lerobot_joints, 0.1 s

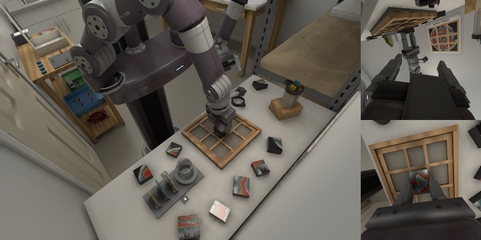R joints -31 46 8 105 33 17 90, 399 58 58, 1 19 -98, 100 -1 0, 41. L joints 76 46 46 116 -108 -73 128, 279 224 134, 78 -62 -11, 60 68 43, 94. Torso joints 743. Base. Camera 652 -283 611, -54 34 -77, 64 76 -12
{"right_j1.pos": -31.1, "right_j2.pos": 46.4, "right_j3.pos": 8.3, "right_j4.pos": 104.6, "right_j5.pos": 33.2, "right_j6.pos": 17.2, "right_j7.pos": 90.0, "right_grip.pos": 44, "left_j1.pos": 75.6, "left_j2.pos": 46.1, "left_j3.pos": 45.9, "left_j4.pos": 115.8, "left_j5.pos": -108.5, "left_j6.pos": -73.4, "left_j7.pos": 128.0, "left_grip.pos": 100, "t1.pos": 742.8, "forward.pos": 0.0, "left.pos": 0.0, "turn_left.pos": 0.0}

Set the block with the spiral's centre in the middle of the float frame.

{"right_j1.pos": -30.9, "right_j2.pos": 47.6, "right_j3.pos": 9.4, "right_j4.pos": 103.6, "right_j5.pos": 35.4, "right_j6.pos": 16.7, "right_j7.pos": 87.6, "right_grip.pos": 34, "left_j1.pos": 75.6, "left_j2.pos": 46.1, "left_j3.pos": 45.9, "left_j4.pos": 115.8, "left_j5.pos": -108.5, "left_j6.pos": -73.4, "left_j7.pos": 128.0, "left_grip.pos": 100, "t1.pos": 742.8, "forward.pos": 0.0, "left.pos": 0.0, "turn_left.pos": 0.0}
